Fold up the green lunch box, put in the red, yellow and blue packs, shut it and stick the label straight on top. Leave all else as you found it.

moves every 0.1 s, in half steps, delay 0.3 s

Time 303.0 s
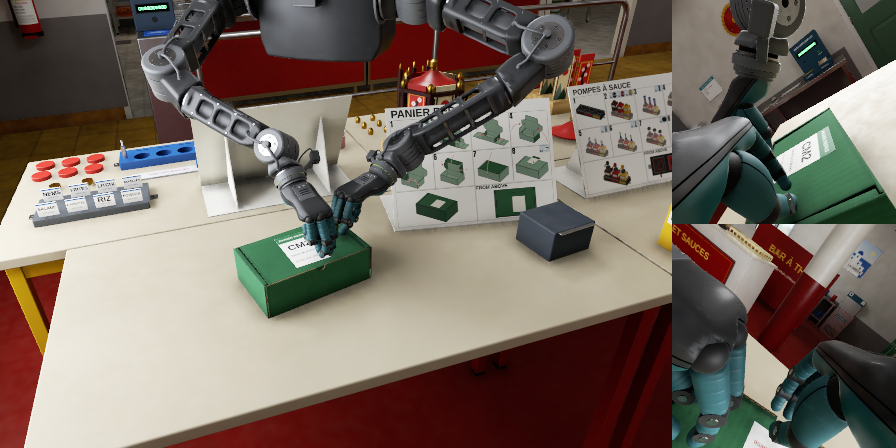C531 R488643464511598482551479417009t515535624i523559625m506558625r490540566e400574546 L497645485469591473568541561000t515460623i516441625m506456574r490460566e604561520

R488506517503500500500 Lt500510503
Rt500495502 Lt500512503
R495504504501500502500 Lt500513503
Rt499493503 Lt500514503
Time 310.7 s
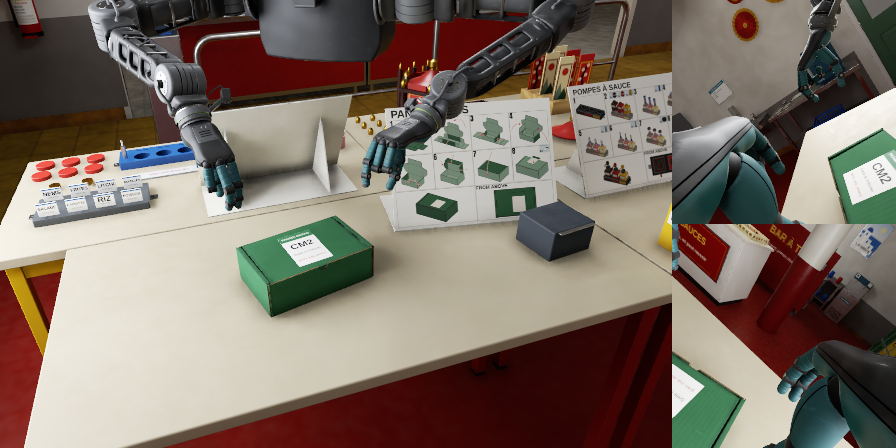C531 R444610461504600493552492415056t515512625i523582625m506582625r490540566e374549554 L517612475470591473568541561036t515488624i515418625m506456574r490460566e620542543

hold
hold
hold
hold
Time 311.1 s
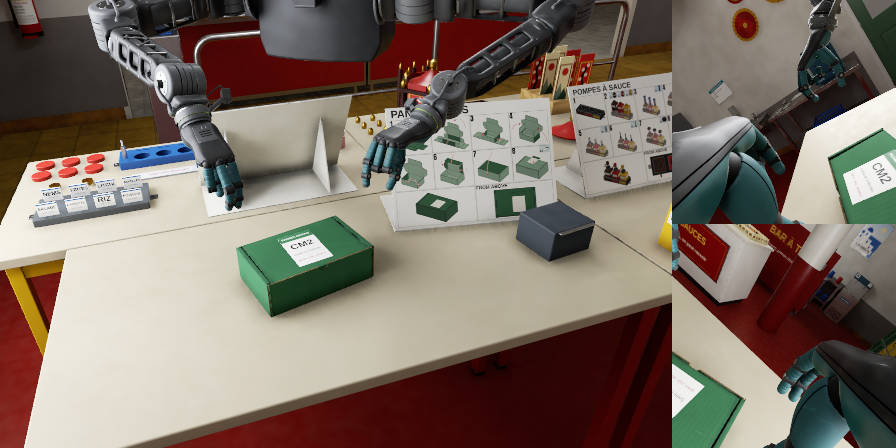C531 R444610461504600493552492415056t515512625i523582625m506582625r490540566e374549554 L517612475470591473568541561036t515488624i515418625m506456574r490460566e620542543

done
